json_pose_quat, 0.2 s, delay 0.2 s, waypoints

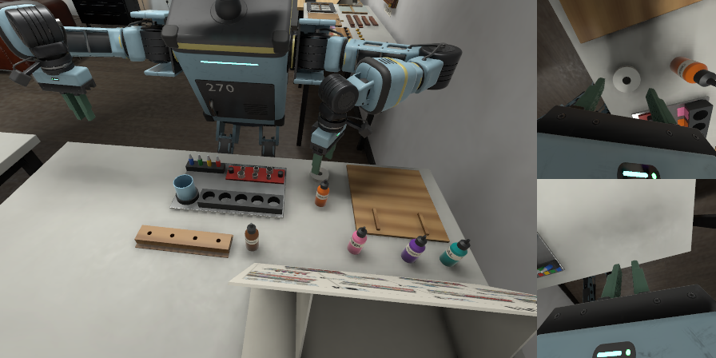R 373 -355 170, 1 0 -100, -5 -100 0, 19. L 360 294 57, 0 0 -100, 86 -51 0, 73. Base. Camera 925 183 543, -70 -5 -71, -10 100 2
{"right": {"position": [0.373, -0.355, 0.170], "rotation": [0.001, -1.000, 0.026, -0.003], "gripper": 0.019}, "left": {"position": [0.360, 0.294, 0.057], "rotation": [0.001, 0.868, 0.496, 0.002], "gripper": 0.073}, "base": [0.000, 0.000, 0.000]}

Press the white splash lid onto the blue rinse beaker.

{"right": {"position": [0.372, -0.354, 0.170], "rotation": [0.005, -1.000, 0.027, -0.002]}, "left": {"position": [0.360, 0.293, 0.040], "rotation": [0.000, 0.868, 0.496, 0.004]}}
